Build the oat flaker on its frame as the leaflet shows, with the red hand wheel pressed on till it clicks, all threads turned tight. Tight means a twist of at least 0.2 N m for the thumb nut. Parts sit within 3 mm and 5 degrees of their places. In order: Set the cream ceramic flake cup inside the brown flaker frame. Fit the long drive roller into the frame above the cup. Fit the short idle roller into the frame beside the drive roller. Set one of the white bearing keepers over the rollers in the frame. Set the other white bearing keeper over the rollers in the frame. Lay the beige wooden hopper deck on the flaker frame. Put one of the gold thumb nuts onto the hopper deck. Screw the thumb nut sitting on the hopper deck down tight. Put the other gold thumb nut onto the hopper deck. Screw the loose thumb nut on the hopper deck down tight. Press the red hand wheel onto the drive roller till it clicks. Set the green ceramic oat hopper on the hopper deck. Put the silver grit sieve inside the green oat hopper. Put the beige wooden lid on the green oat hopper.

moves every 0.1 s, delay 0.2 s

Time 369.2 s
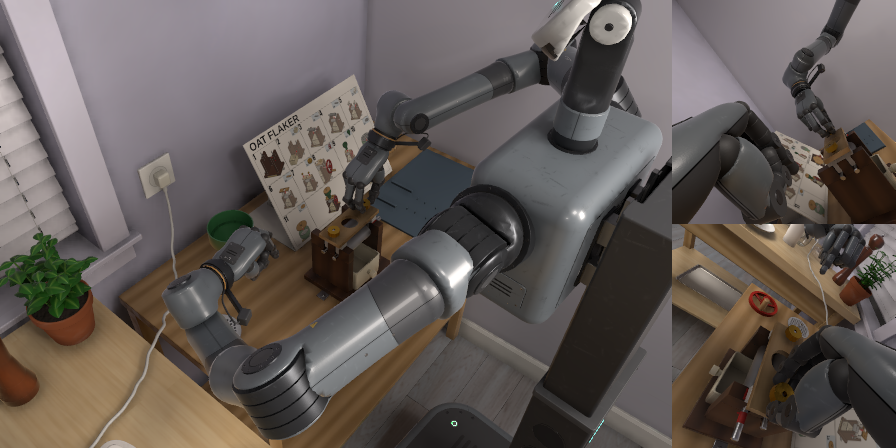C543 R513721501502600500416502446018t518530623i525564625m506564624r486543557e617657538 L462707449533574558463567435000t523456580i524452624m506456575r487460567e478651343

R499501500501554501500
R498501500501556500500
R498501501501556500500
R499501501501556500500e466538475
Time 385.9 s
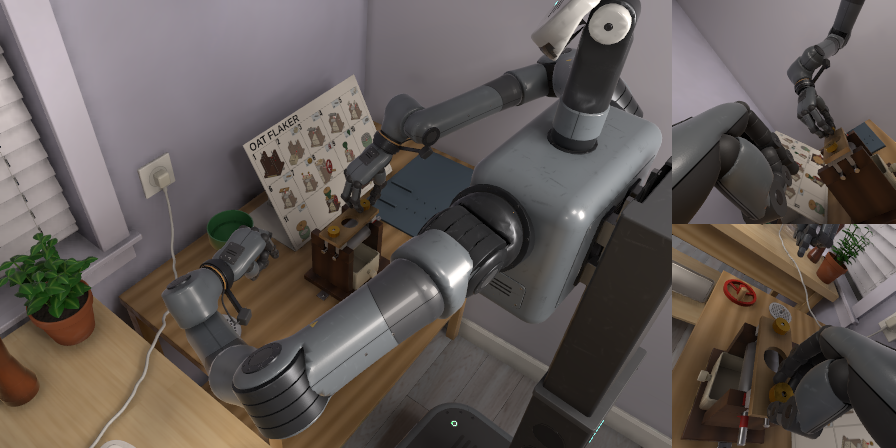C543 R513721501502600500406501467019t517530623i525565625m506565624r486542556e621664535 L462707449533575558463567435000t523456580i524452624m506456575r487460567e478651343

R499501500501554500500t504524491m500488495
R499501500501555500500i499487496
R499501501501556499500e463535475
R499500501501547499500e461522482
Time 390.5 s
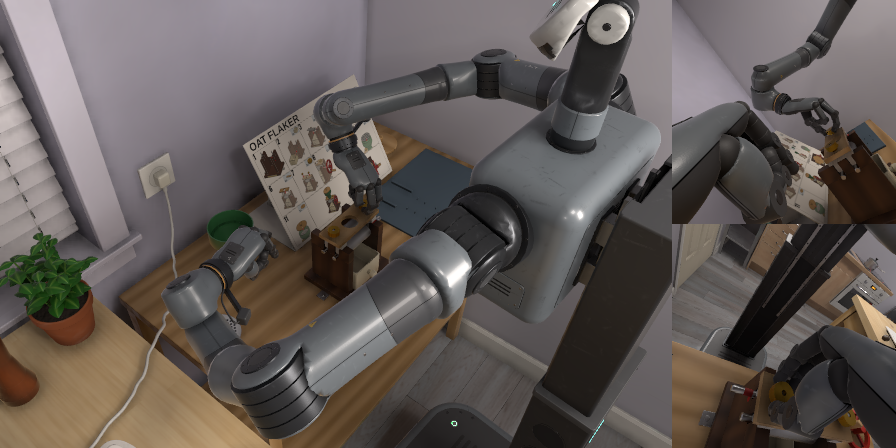C543 R512721502501600500538500408017t516531622i525565624m506565623r487541563e587656534 L462707450533574558463567435000t523456580i524452624m506456575r487460567e478651343

R501500499500554501500t505528489i499484495m500486495e548495510
R501500499500552501500t504524491i499486496m500488496r500501497
R501500499500549500500t503521493i499488497m500490497
R500501499500547500500t503517495i499489497m500492497r500501498e533500500
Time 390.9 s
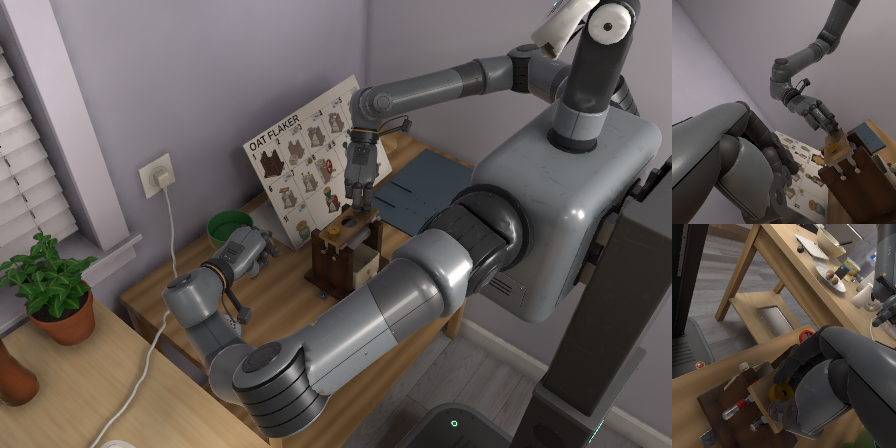C543 R513721502501600500459501409018t516531623i525565624m506565624r487541559e607655538 L462707450533575558463567435000t523456580i524452624m506456575r487460567e478651343

R500501498500547500500t502514496i499491498m500493498r500501498e531523492
R500500498501548501500t502513497i499492498m500494498r500501499e528542484 L500500500
R500501499501550501500t502514496
R499501499501553501500t502516495i499491497m500493497
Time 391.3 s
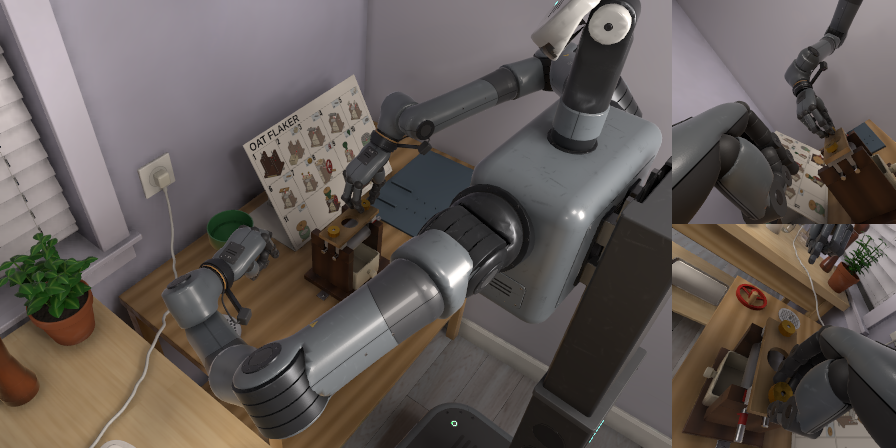C543 R513721501502600500410502457019t516530623i525565625m506565624r486542557e620663535 L462707450533575558463567435000t523456580i524452624m506456575r487460567e478651343

R499501499501555500500
R499501499501556500500t503517494m500492497
R499501500501556500500t503521493i499489497m500491497e467538474
R499500500501553500500t503524491i499487496m500489496e460528477
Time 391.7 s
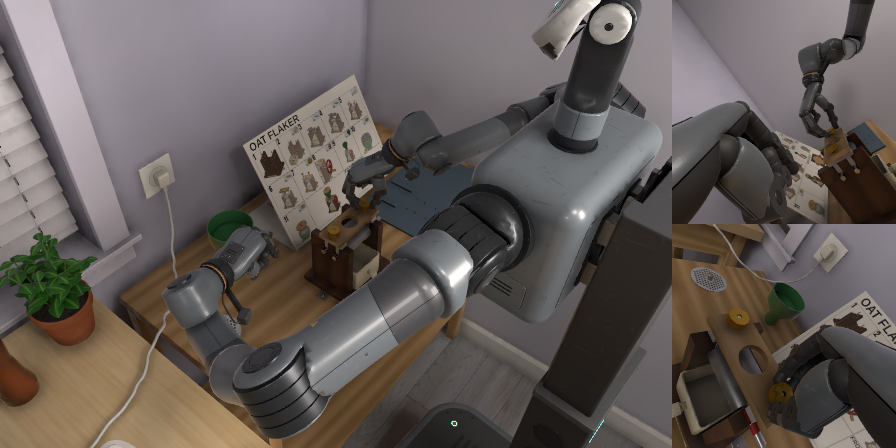C543 R512721501502600499406502535019t516530623i525565625m506565624r486543557e617681526 L462707449533575558463567435000t523456580i524452624m506456575r487460567e478651343

R499500500502535500500t503526490i499486495
Rt503525491i499487496
hold
R500500500t504524492
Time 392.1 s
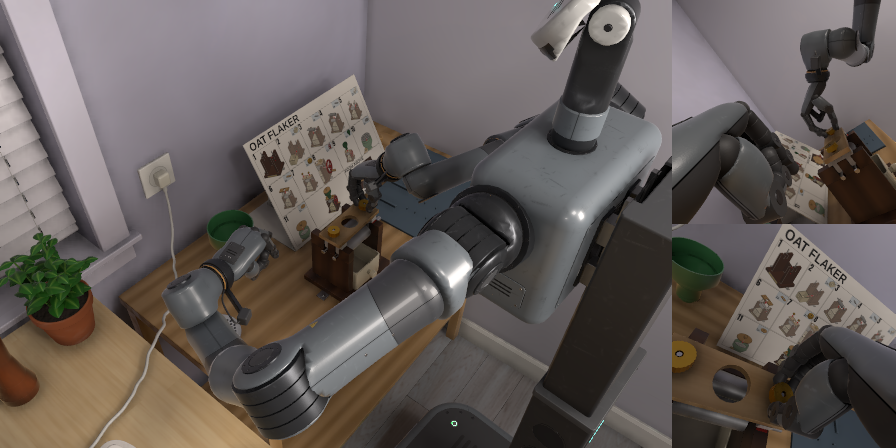C543 R512721501502600500444501583018t516530623i525564624m506564624r486543557e607689519 L462707449533575558463567435000t523456580i524452624m506456575r487460567e478651343

Rt503517495i499492498m500493498
Rt501506498i500497499m500497499
Rt500499500i500500499m500501500
Ri500501500
